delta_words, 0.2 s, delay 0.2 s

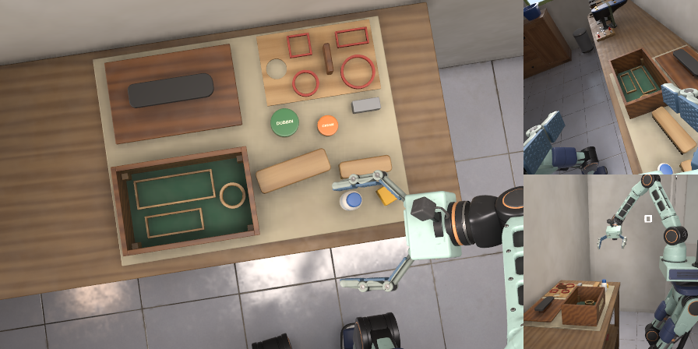R 132 1085 -10, -84 53 -9, -7 6 100, 138. Base. Camera 1406, 1 100 8, 100 -1 0

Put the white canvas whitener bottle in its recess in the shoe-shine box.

R right 0 B503493500
